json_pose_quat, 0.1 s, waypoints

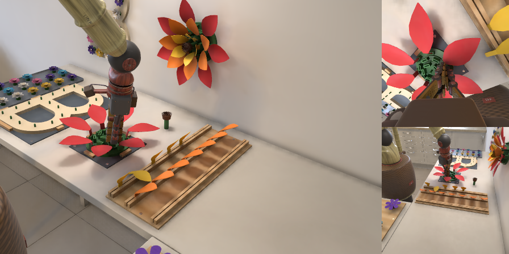R 521 77 49, -3 21 -98, -44 -88 -18, 0. Base. Camera 53 -737 647, 59 62 -51, 74 -66 6
{"arm": {"position": [0.521, 0.077, 0.049], "rotation": [0.101, -0.969, 0.221, 0.038], "gripper": 0.000}, "base": [0.000, 0.000, 0.000]}

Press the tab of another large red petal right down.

{"arm": {"position": [0.521, 0.078, 0.045], "rotation": [0.101, -0.969, 0.223, 0.044]}, "base": [0.000, 0.001, 0.000]}
